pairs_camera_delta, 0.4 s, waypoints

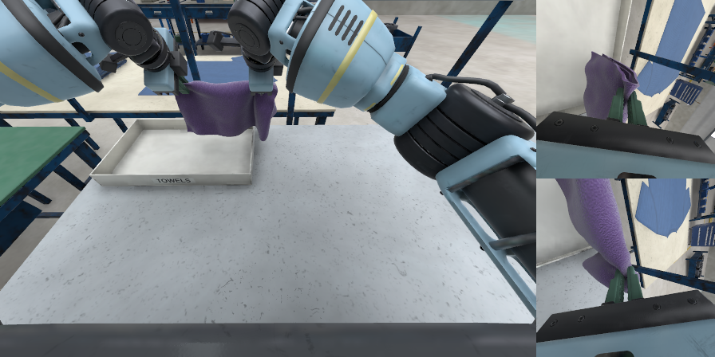R -17 -239 462, -2 -4 100, -1 -100 -4, 8. L -220 -241 467, 0 -3 100, 0 -100 -3, 9. Base. Head 0 50. Camera 417, 0 -64 -77

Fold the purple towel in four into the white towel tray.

R: position x=+1 y=+0 z=+0 rotation rx=+0.1 ry=+0.0 rz=+0.3 grip=-2 | L: position x=+1 y=+0 z=+0 rotation rx=+0.3 ry=+0.0 rz=+0.3 grip=-4 | base forward=+0 left=+65 turn_left=+0.1
